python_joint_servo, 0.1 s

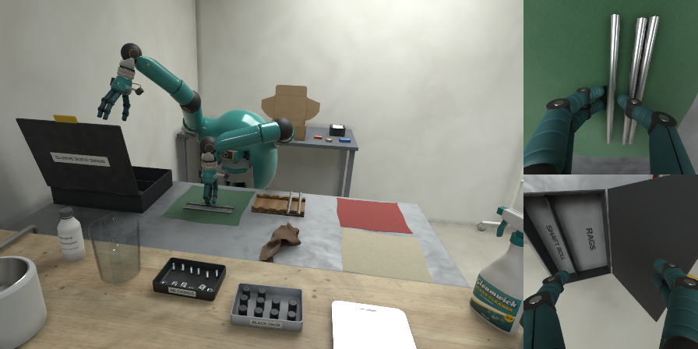R joints 151 11 83 57 77 107 136, 590 -344 360, 25 -25 -93, 97 1 26, 120, tips 0 -69 145, 12 68 147, -12 68 146. L joints 133 39 -96 83 -70 78 69, 535 -1 24, 0 0 -100, 100 1 0, 18, tips 0 18 145, 12 -17 147, -12 -17 147. Torso joints 370. Base. Camera 1723 395 621, -92 -15 -36, -17 99 3
right.servo_j([2.637, 0.190, 1.440, 1.003, 1.339, 1.868, 2.379])
right.gripper.move(0.120)
right.move_thumb(0.000, -0.069, 0.145)
right.move_index(0.012, 0.068, 0.147)
right.move_middle(-0.012, 0.068, 0.146)
left.servo_j([2.316, 0.684, -1.669, 1.450, -1.220, 1.360, 1.198])
left.gripper.move(0.018)
left.move_thumb(0.000, 0.018, 0.145)
left.move_index(0.012, -0.017, 0.147)
left.move_middle(-0.012, -0.017, 0.147)
torso.move(0.370)
base.move(0.000, 0.000, 0.000)

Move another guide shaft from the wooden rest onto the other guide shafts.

right.move_thumb(0.000, -0.069, 0.146)
left.servo_j([2.334, 0.692, -1.658, 1.446, -1.205, 1.383, 1.191])
left.gripper.move(0.021)
left.move_thumb(0.000, 0.020, 0.146)
left.move_index(0.012, -0.019, 0.147)
left.move_middle(-0.012, -0.019, 0.147)
